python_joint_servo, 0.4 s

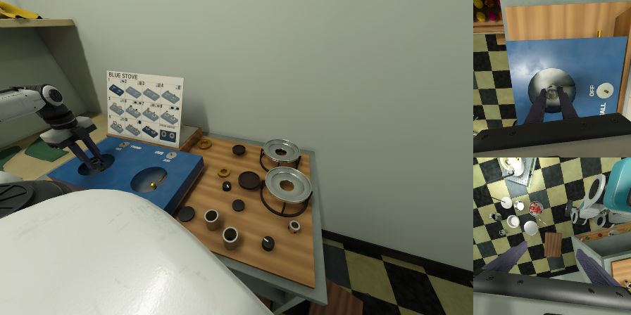R joints 114 103 -83 141 -69 113 -139, 220 -381 211, 0 0 -100, 0 100 0, 128. L joints 78 115 -89 67 99 -83 -109, 124 766 96, 0 0 -100, 88 48 0, 30. Torso joints 362. Base. Head 40 41. Camera 134 54 519, 57 48 -66, 64 -76 0
right.servo_j([1.984, 1.802, -1.455, 2.455, -1.212, 1.965, -2.421])
right.gripper.move(0.128)
left.servo_j([1.358, 2.003, -1.554, 1.174, 1.720, -1.446, -1.904])
left.gripper.move(0.030)
torso.move(0.362)
base.move(0.000, 0.000, 0.000)
head.move(0.700, 0.720)

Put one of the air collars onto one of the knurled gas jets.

left.servo_j([1.365, 1.999, -1.587, 1.169, 1.728, -1.420, -1.917])
left.gripper.move(0.000)
